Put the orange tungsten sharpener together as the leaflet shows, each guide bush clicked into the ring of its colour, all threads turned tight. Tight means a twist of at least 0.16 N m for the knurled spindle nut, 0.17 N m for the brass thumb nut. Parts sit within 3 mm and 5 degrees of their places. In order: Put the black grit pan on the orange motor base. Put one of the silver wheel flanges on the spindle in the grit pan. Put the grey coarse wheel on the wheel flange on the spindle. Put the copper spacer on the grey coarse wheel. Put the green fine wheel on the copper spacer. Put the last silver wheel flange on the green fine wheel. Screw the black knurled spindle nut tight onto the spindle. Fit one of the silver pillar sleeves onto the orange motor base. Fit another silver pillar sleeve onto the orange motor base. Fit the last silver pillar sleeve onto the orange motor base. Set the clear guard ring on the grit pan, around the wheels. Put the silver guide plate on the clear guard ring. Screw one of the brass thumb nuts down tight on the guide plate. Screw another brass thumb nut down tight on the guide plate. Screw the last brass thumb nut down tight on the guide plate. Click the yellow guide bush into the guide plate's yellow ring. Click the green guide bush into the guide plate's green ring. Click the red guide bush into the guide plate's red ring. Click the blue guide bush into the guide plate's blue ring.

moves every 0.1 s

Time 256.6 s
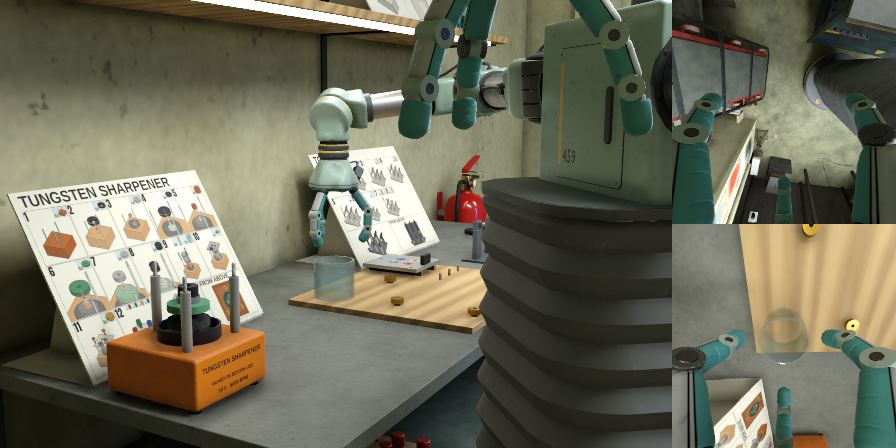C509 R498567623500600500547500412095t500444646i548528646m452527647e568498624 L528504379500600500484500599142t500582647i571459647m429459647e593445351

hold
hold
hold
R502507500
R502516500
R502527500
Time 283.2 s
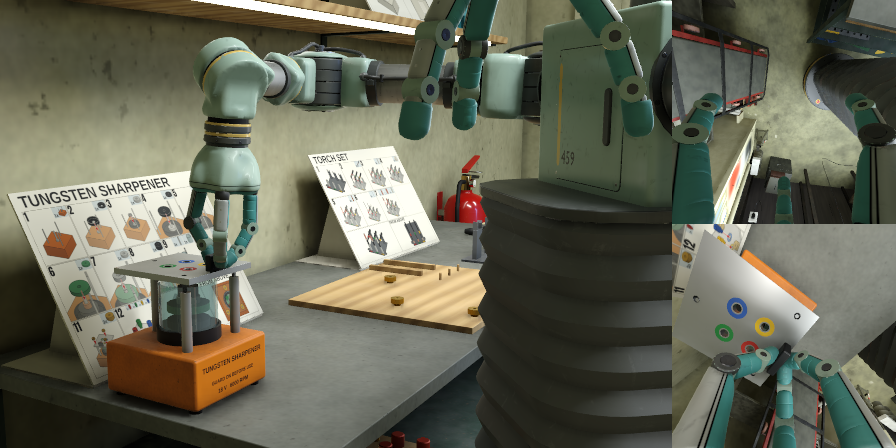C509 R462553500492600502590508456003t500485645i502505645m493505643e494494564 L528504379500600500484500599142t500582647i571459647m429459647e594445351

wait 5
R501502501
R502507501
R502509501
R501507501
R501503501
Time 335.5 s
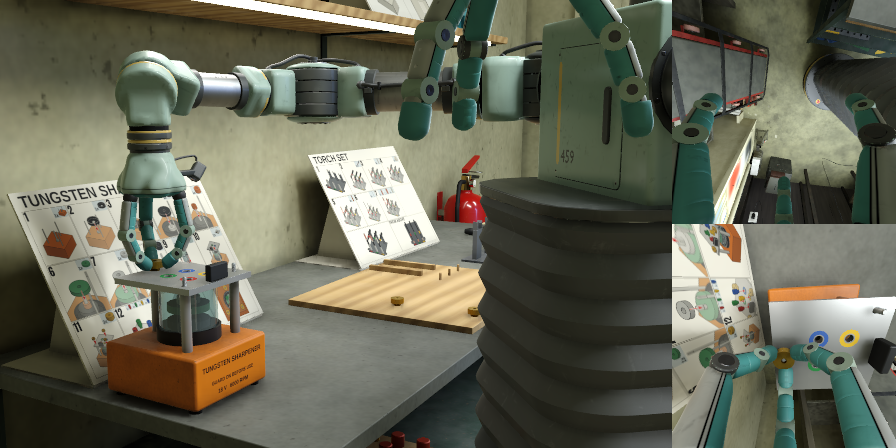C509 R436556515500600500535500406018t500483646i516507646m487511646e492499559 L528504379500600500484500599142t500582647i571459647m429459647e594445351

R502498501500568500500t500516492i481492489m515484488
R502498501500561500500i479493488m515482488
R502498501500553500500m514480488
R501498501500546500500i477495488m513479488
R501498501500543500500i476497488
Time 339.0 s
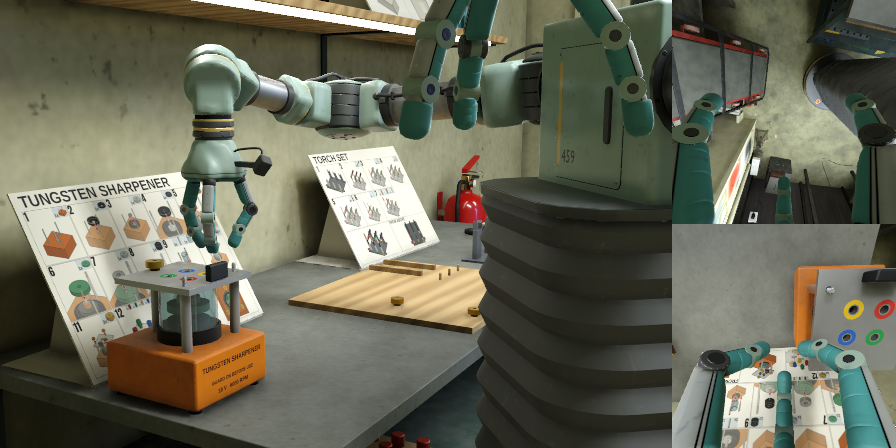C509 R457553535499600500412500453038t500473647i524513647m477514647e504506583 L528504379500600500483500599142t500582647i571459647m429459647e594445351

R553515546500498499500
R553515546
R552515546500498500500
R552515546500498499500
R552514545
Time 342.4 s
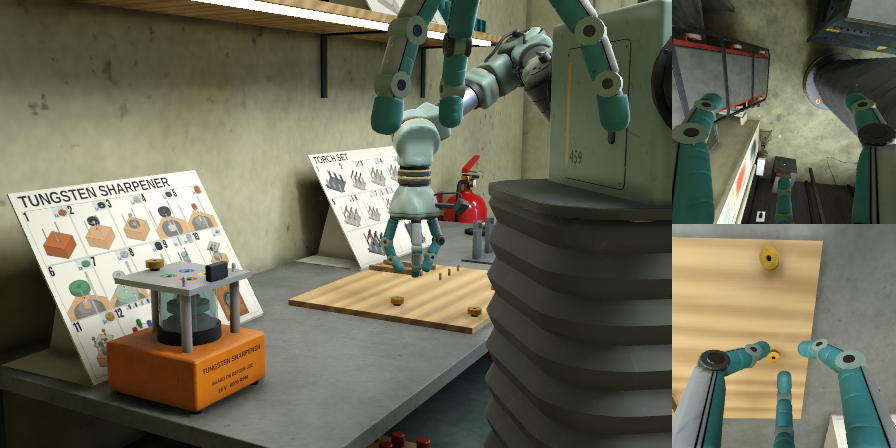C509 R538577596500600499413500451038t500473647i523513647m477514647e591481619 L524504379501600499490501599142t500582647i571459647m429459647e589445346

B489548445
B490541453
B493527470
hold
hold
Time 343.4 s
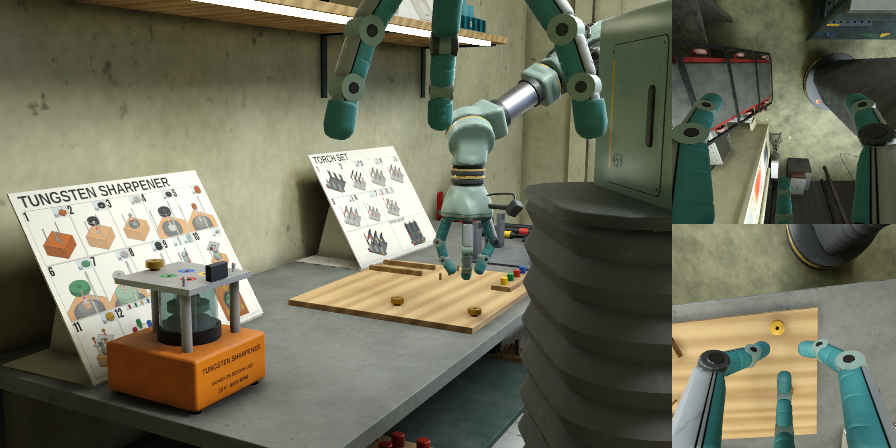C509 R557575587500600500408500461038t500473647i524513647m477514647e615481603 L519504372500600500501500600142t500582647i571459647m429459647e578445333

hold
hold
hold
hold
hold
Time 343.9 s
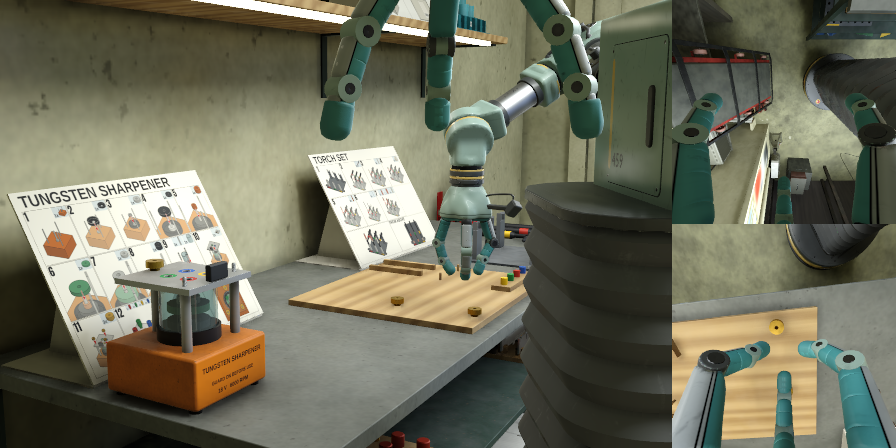C509 R556576587500600500408500461038t500473647i524513647m477514647e615481603 L519504372500600500501500600142t500582647i571459647m429459647e578445333

hold
R503491498
R503485499500498500500
R504484500500492500500
R504488500500485500500
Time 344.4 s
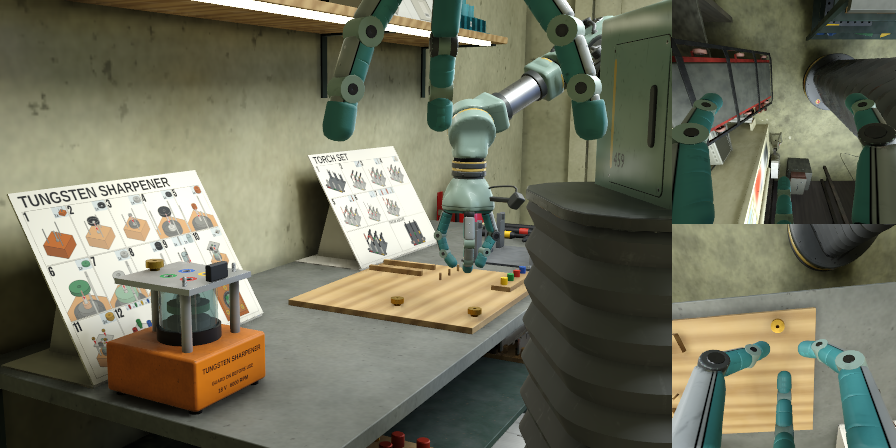C509 R557572587500600500410500457038t500473647i524513647m477514647e617479602 L519504372500600500501500600142t500582647i571459647m429459647e578445333

R506494500500479500500
R506496500500476500500
R507498500500476500500
R507498500500476500500
R507500500500476500500
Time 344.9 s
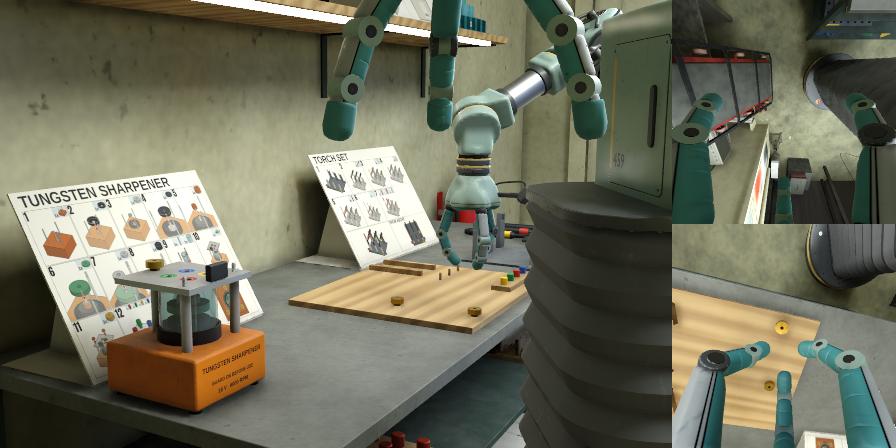C509 R559571587500600500428500431038t500473647i524513647m477514647e618476601 L519504372500600500501500600142t500582647i571459647m429459647e578445333

R507500500500476500500
R507500499500476500500
R507500499500474500500
R506500499500461500500
R504499500500446500500
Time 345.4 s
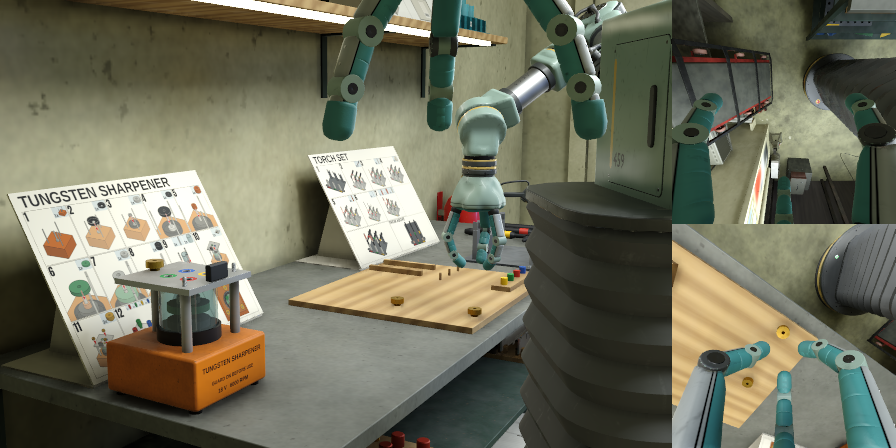C509 R562572587500600500462500407038t500473647i524513647m477514647e618473600 L519504372500600500501500600142t500582647i571459647m429459647e578445333

R502499500500435500500
R501499500500430500500e493492499
R501499500500428500500
R501499500500427500500
R501499500500427500500
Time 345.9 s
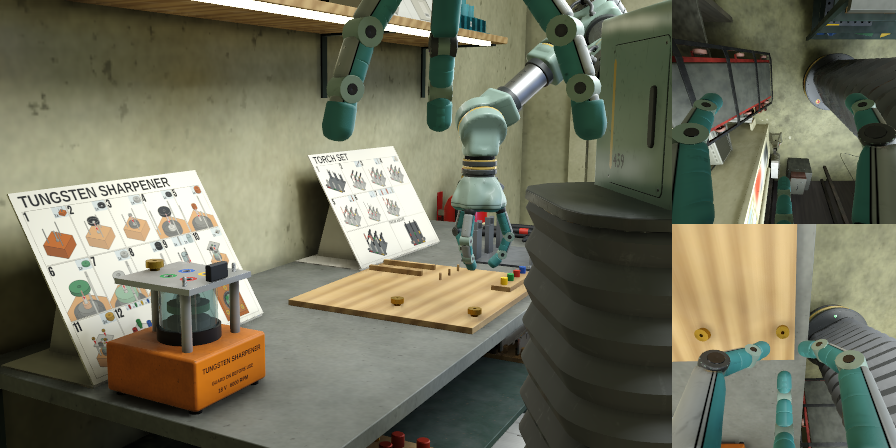C509 R562572587500600500556500417038t500473647i523513647m477514647e616469600 L519504372500600500501500600142t500582647i571459647m429459647e578445333

R501499499500428500500
R501498499500428500500
R501498499500428500500
R501498500500427500500
R501499500500427501500
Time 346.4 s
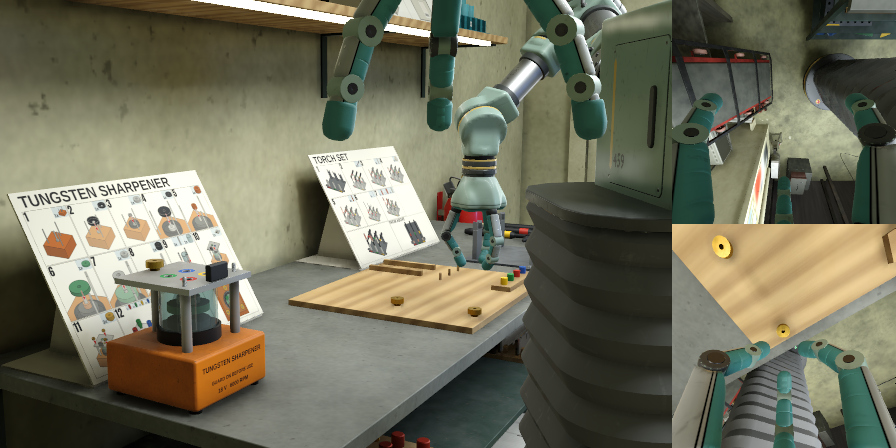C509 R562572587500600500600500504038t500473647i523513647m477514647e611464599 L519504372500600500501500600142t500582647i571459647m429459647e578445333

R501499500500427500500
R501499500500428500500
R501499499500428500500e490491498
R501499499500428500500
R501499499500428500500
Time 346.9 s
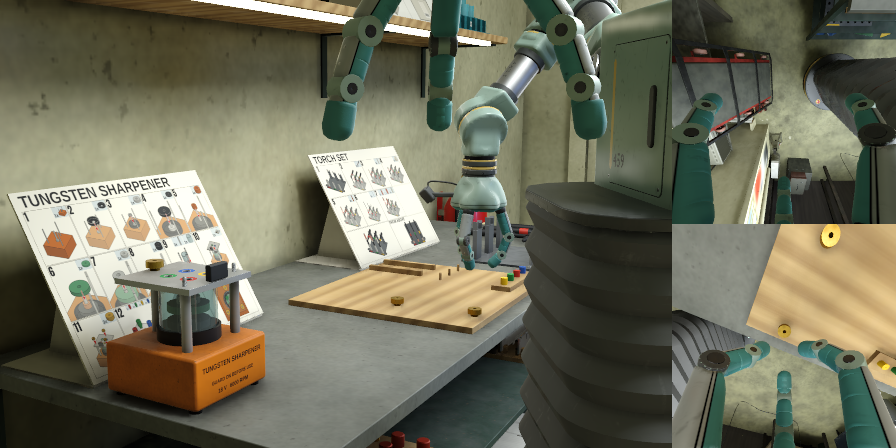C509 R562572587500600500550500587038t500473647i523513647m477514647e607460598 L519504372500600500501500600142t500582647i571459647m429459647e578445333

R502499500500427500500
R501499500500427500500
R501499500500427500500
R501499499500428500500
R501499499500432500500
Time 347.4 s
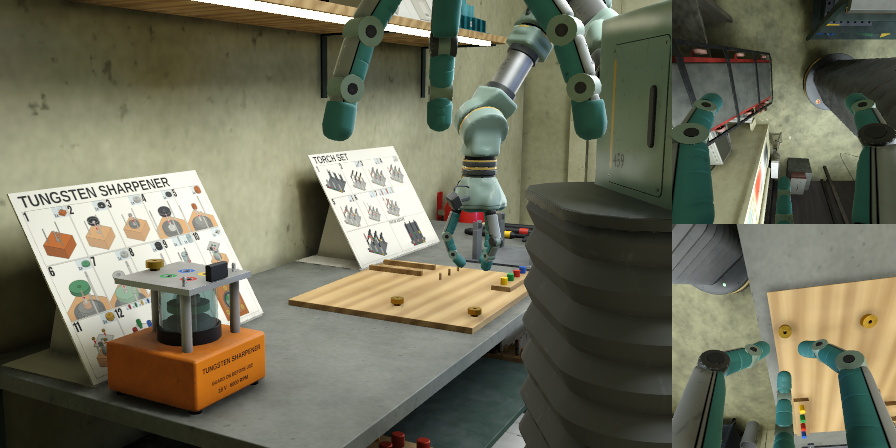C509 R562572587500600500452500588038t500473647i523513647m477514647e601455596 L519504372500600500501500600142t500582647i571459647m429459647e578445333

R501505500500450500500
R501511500
R501516500
R502515499
R501510500
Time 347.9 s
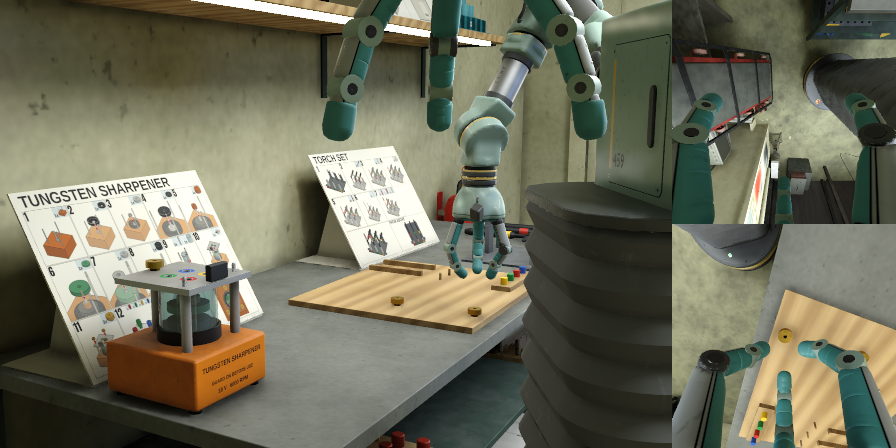C509 R562577587500600500426500567038t500473647i523513647m477514647e597457597 L519504372500600500501500600142t500582647i571459647m429459647e578445333

R501505500500500500500
hold
R501499499
hold
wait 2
R501510500
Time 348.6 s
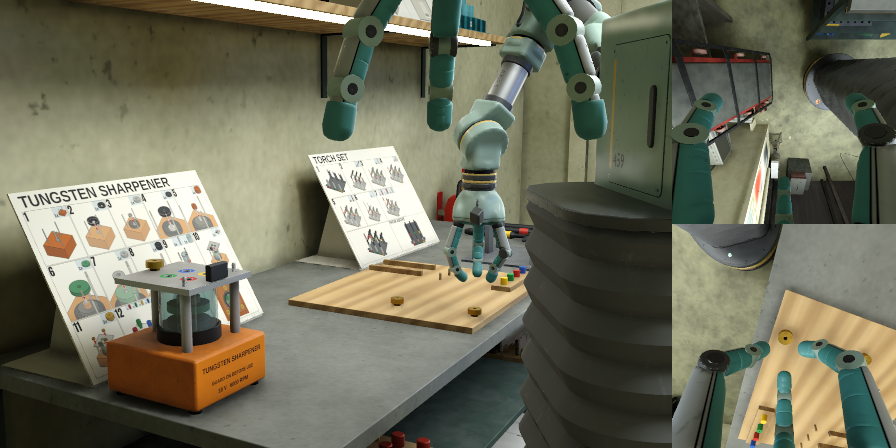C509 R562578587500600500426500567038t500473647i523513647m477514647e597459598 L519504372500600500501500600142t500582647i571459647m429459647e578445333

R500521500
R500534500
R499539500
R500534500
R500525499
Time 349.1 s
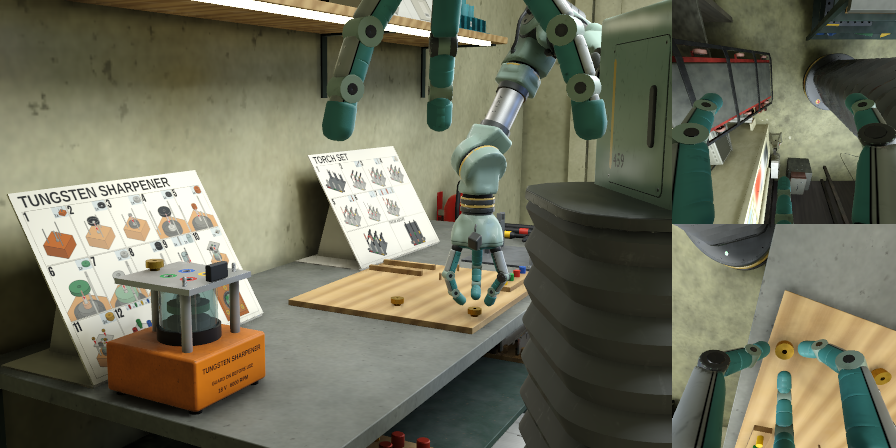C509 R561590587500600500426500567038t500473647i523513647m477514647e595471602 L519504372500600500501500600142t500582647i571459647m429459647e578445333

R501513499
hold
hold
hold
hold
Rt500504500i496498500m504497500
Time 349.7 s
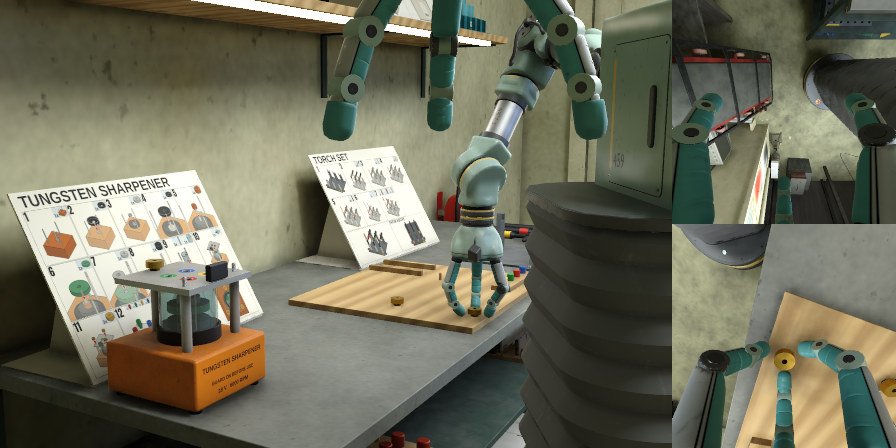C509 R561593587500600500426500567038t500473647i523513647m477514647e595475603 L519504372500600500501500600142t500582647i571459647m429459647e578445333

Rt500512500i489494500m510494500
Rt500504499i495497498m505497498
Rt500502500i497499500m502498500
Rt500501499i498499499m502499499
Rt500508498i492495497m508495497
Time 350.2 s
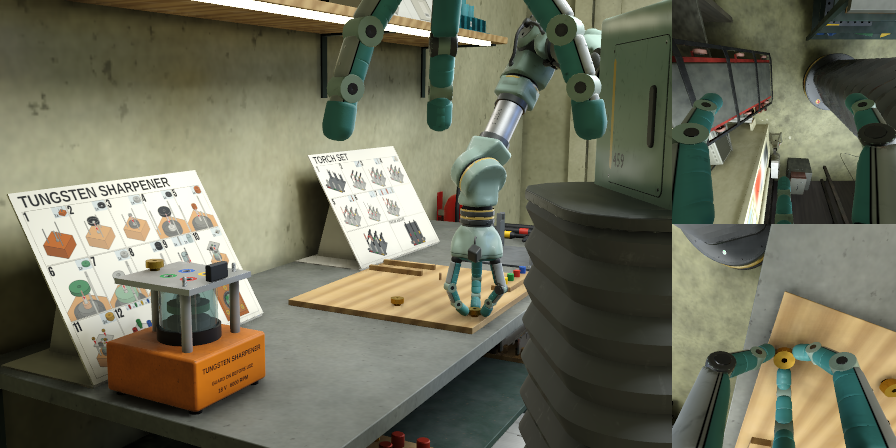C509 R561593587500600500426500567024t500479646i517510646m483510646e595475603 L519504372500600500501500600142t500582647i571459647m429459647e578445333

Rt500512495i486492493m514492493
Rt500513494i483490491m517491491
R501498500
R501493500m515492492
R501488500
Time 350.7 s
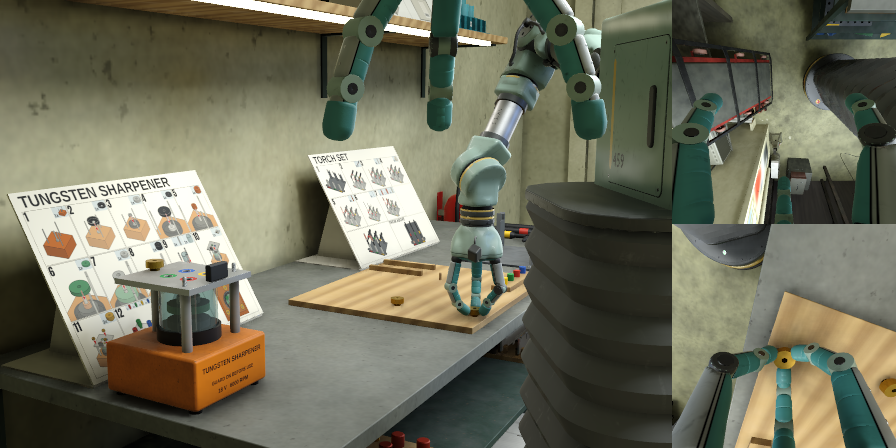C509 R561593587500600500426500567018t500483645i515509646m486508646e595475603 L519504372500600500501500600142t500582647i571459647m429459647e578445333

R501484499
R501484499
R501489499
hold
hold
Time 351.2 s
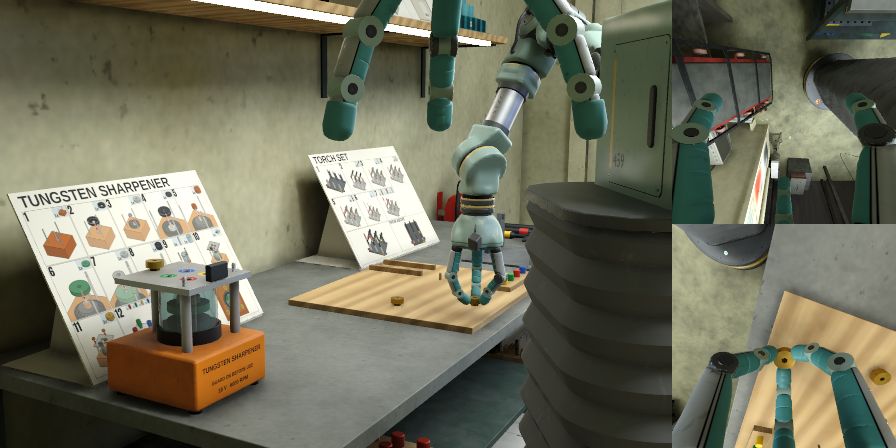C509 R561588587500600500426500567018t500483646i515509646m486508646e595470602 L519504372500600500501500600142t500582647i571459647m429459647e578445333

hold
hold
R501499499500501500500
R500500499500503500500
R498502498500507500500e505511503
R495505497500511500500
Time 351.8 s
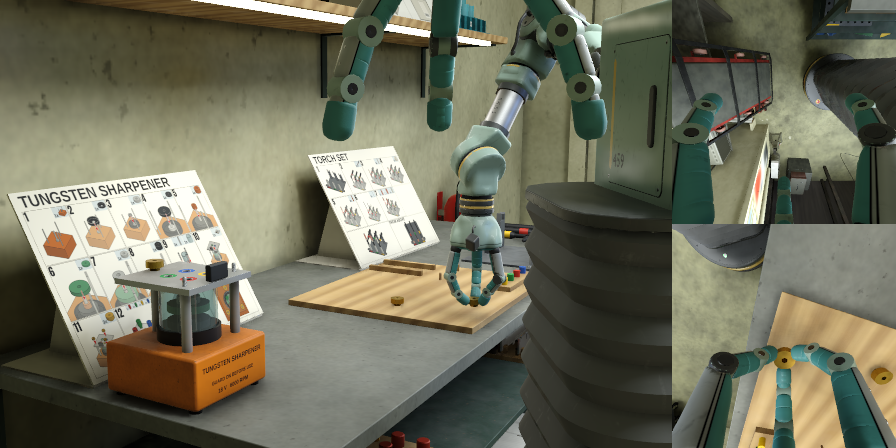C509 R561589587500600500429500570018t500483646i515509646m486508646e596470602 L519504372500600500501500600142t500582647i571459647m429459647e578445333

R492508495500515500500
R488510493500519500500e504530507
R484512490500523500500e504535508
R480513488500525501500e504540508
R478514485500527500500e497544506
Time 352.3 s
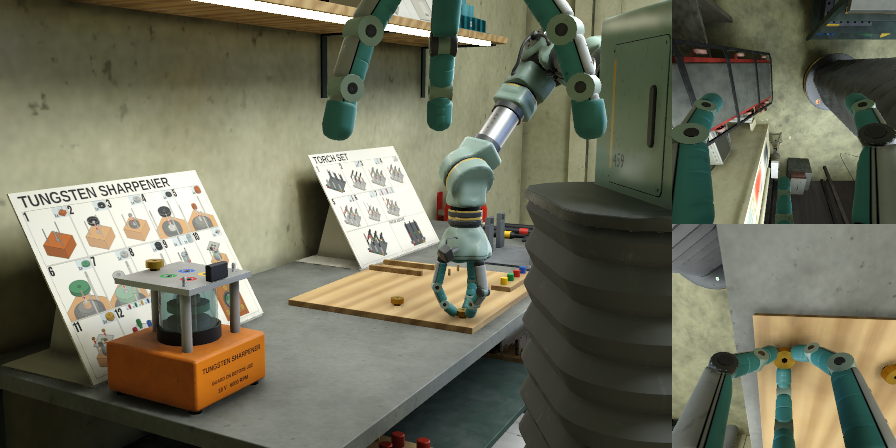C509 R555594583500600500452500587018t500483645i515509646m485508646e598482605 L519504372500600500501500600142t500582647i571459647m429459647e578445333

R474514482500529500500e493547505
R470516478500530500500t500511495i484491491m516494492e486551504
R465518474500531500500i486491492m516493492
R459520471500530501500
R455522468499531501500e466557495
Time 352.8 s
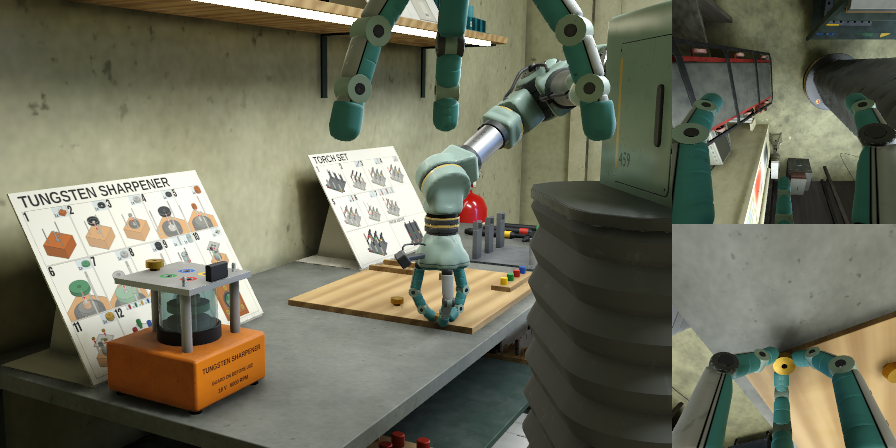C509 R545595577501600502488498599018t500485644i511512643m482507644e594498606 L520504371500600500501500600142t500582647i571459647m429459647e577445334

R451521465498531501500e459551492
R447518462498531501500e451546488
R449507463499531500500e449533486
R446503459499532501500e442527482
R445497457499532501500e439519479
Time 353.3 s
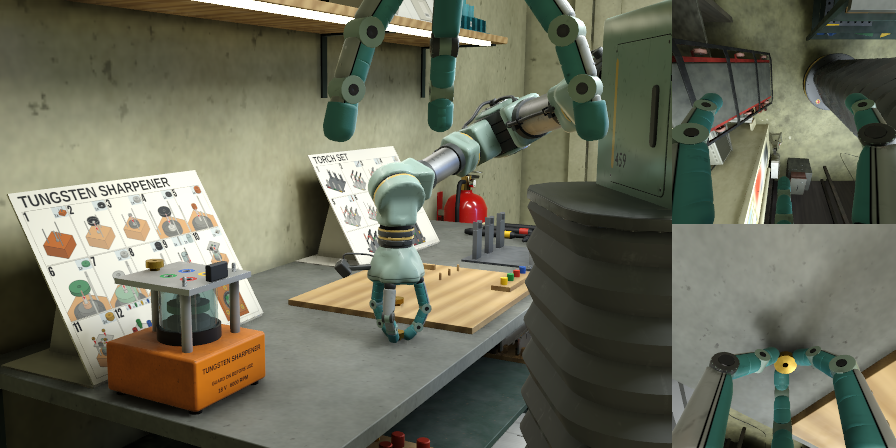C509 R524598562501600500532500595018t500485644i512512644m483507644e576514602 L519504372500600500501500600142t500582647i571459647m429459647e578445333

R443489456500533501500e437511476
R443479455500533501500e437503473
R444467454500533501500t500511495i485490492m515494493e437493470
R446458454500533501500e438484468
R449451454500533500500e440476466
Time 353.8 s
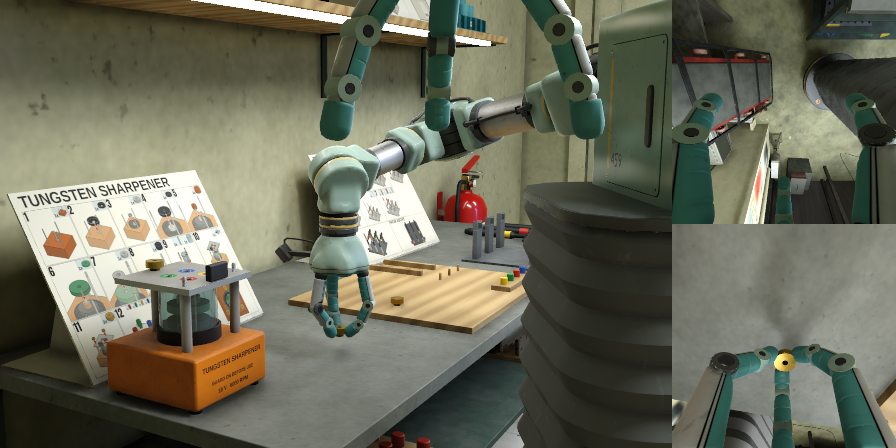C509 R498588542500600500574500567018t500484645i515510645m484506645e551515591 L519504372500600500501500600142t500582647i571459647m429459647e578445333

R452447456500532500500i484491492e444473464
R456443458500531500500e450469464
R461442461500530501500e457468465
R468443464500528501500e463465467
R474445468500526500500i484491491m515493493e469466470
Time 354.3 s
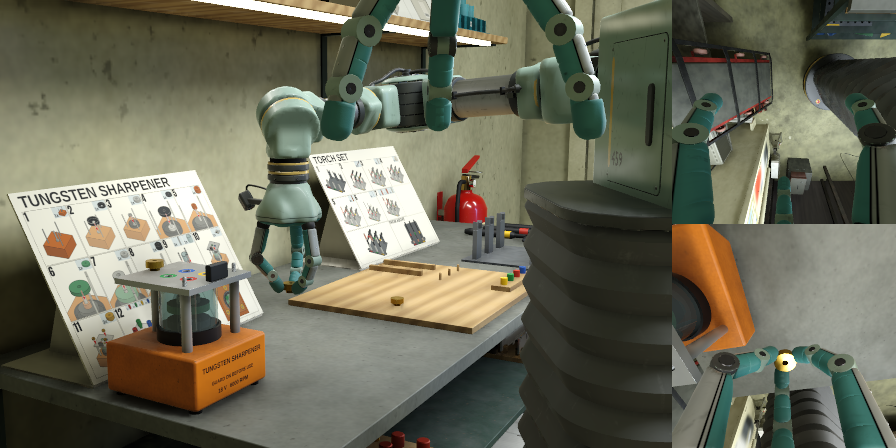C509 R481566526500600500595500530018t500484645i514511646m484506645e531503578 L519504372500600500501500600142t500582647i571459647m429459647e578445333

R480449472500523500500e475468472
R485455477500520500500e481472476
R489462482500517500500
R493472487500513500500
R496480492500508500500
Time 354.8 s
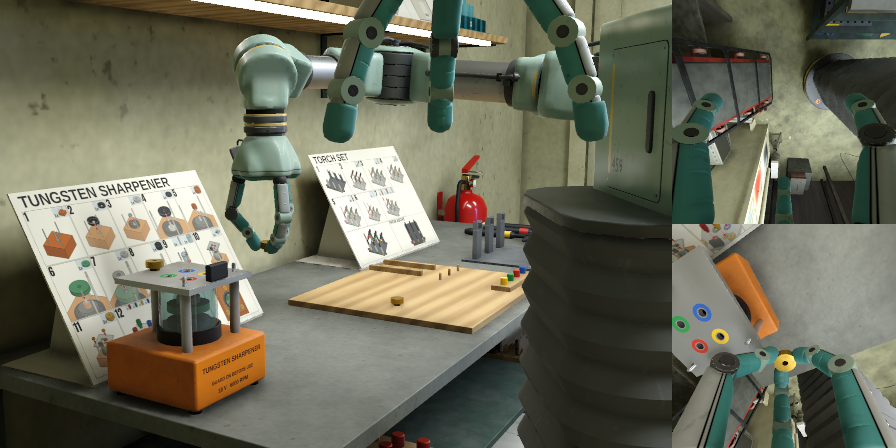C509 R475550517500600500600500505018t500484645i513511646m483506646e524492569 L519504372500600500501500600142t500582647i571459647m429459647e579446334

R499489496500504500500
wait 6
R501499501
hold
hold
R499494498500497500500t501510495i484491491m516492492
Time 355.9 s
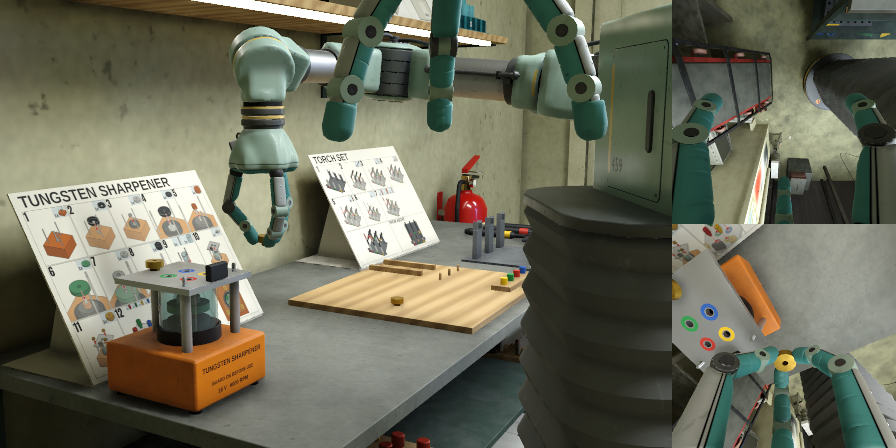C509 R475548517500600500600500502018t500484645i513511646m483506646e523490568 L519504372500600500501500600142t500582647i571459647m429459647e579446334

R496490495500492500500
R491488489500486500500
R488491486500481500500
R485494483500479501500
R484495482500478501500
